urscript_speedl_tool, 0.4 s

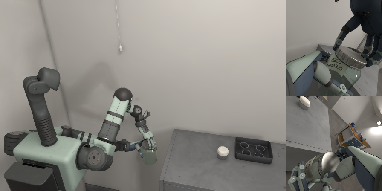R -16 1013 1113, 0 100 0, 57 -1 -82, 69, tips 13 0 104, 18 81 105, 3 81 105, -10 76 102. L -20 1074 1122, 81 26 -53, -54 0 -84, 81, tips 13 22 97, 18 -99 98, 3 -99 100, -10 -98 97. Camera 1142, -3 53 85, 100 5 0

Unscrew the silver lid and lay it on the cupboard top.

speedl(in_tool([0.000, 0.000, 0.000, 0.00, 0.00, 0.00]), a=5) # right
rq_move(83) # right
set_thumb([0.000, 0.000, 0.000]) # right
set_index([0.000, 0.000, 0.000]) # right
set_middle([0.000, 0.000, 0.000]) # right
set_ring([0.000, 0.000, 0.000]) # right
speedl(in_tool([0.001, 0.002, 0.006, 0.00, 0.00, 0.00]), a=5) # left
rq_move(0) # left
set_thumb([0.000, -0.015, 0.009]) # left
set_index([0.000, 0.018, 0.011]) # left
set_middle([0.000, 0.016, 0.011]) # left
set_ring([0.000, 0.017, 0.011]) # left
